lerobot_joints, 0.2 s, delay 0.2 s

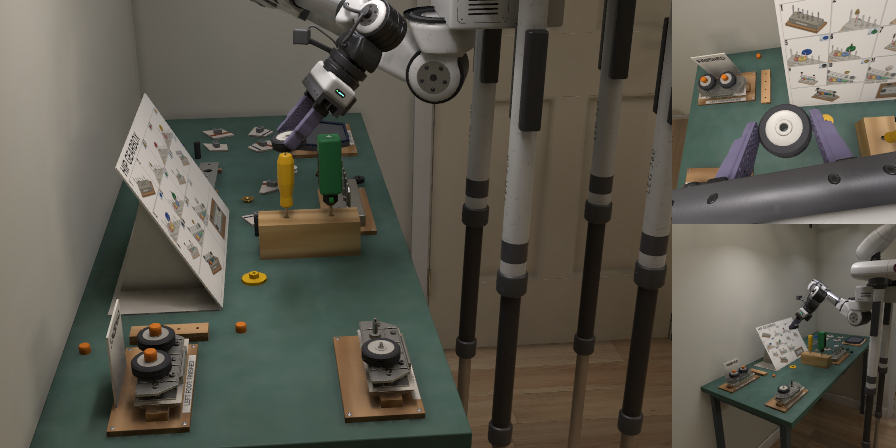R joints 18 115 -69 140 84 -102 -66, 525 267 302, 66 9 -74, 14 -99 0, 55. Torso joints 648. Base. Camera 551 1685 781, -6 -91 -41, -100 8 -1
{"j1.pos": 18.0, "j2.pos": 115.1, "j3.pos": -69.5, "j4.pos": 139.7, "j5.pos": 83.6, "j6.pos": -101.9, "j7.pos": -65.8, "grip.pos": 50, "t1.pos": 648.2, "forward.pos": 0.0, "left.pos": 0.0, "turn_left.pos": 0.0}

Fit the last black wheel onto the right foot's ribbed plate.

{"j1.pos": 0.1, "j2.pos": 114.5, "j3.pos": -78.4, "j4.pos": 140.8, "j5.pos": 74.9, "j6.pos": -100.4, "j7.pos": -61.4, "grip.pos": 41, "t1.pos": 649.0, "forward.pos": 0.1, "left.pos": 0.0, "turn_left.pos": 0.0}
